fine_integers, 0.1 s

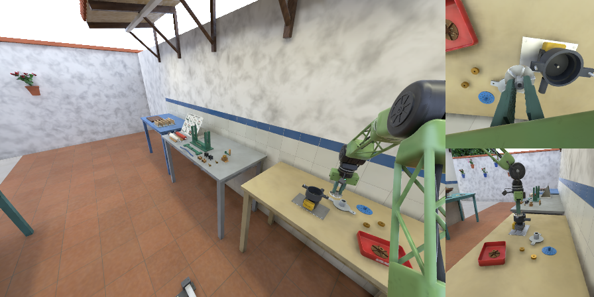R 899 87 157, 0 -1 -100, -11 99 -1, 16. Base. Camera 15 247 740, 74 51 -43, 57 -82 0
89943,8658,15697,-1687,31348,-91,1644,0,0,0

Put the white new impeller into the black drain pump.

90394,13824,15497,-2643,31280,-90,1261,-4,-3,-1
